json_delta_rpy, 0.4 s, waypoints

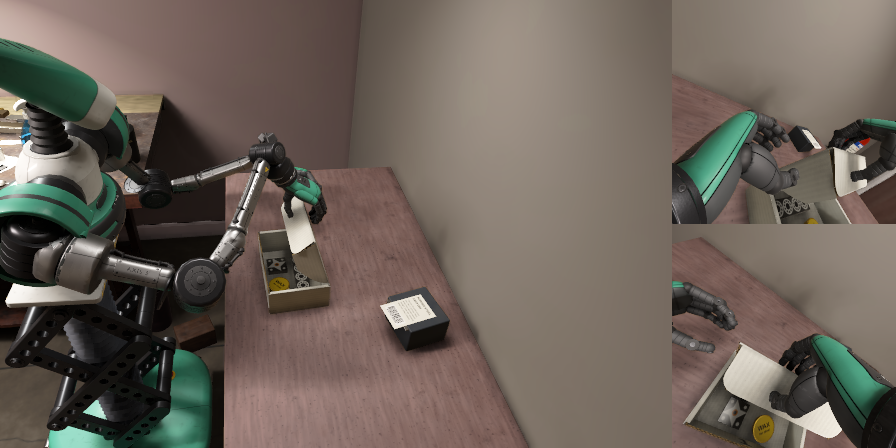R 541 23 1060, -10 9 -99, 99 3 -10, 41, tips 15 20 124, 21 76 126, 4 76 125, -13 77 121, -27 78 109. L 564 148 1025, 4 -98 -18, -100 -2 -8, 41, tips 15 -18 124, 21 -75 126, 4 -75 125, -12 -75 121, -28 -77 109. Base. Camera 404 -932 1805, 18 76 -63, 98 -19 6

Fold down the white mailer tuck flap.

{"right": {"position": {"x": -33.4, "y": -2.2, "z": -34.0}, "rotation": {"roll": -0.1, "pitch": -9.8, "yaw": 0.5}, "grip": 0.31, "thumb": {"thumb_x": -0.2, "thumb_y": 1.2, "thumb_z": 0.8}, "middle": {"middle_x": 0.0, "middle_y": -1.0, "middle_z": 0.0}, "ring": {"ring_x": 0.0, "ring_y": -1.0, "ring_z": 0.0}, "little": {"little_x": 0.1, "little_y": -0.6, "little_z": -0.1}}, "left": {"position": {"x": -18.1, "y": 27.0, "z": -4.2}, "rotation": {"roll": 15.7, "pitch": -5.2, "yaw": -4.8}, "grip": 0.42, "thumb": {"thumb_x": 0.8, "thumb_y": -1.1, "thumb_z": 0.0}, "index": {"index_x": 0.1, "index_y": 0.5, "index_z": 0.0}, "middle": {"middle_x": 0.0, "middle_y": 0.9, "middle_z": 1.0}, "ring": {"ring_x": -0.3, "ring_y": -0.1, "ring_z": -0.1}, "little": {"little_x": 0.0, "little_y": -0.2, "little_z": 0.0}}}
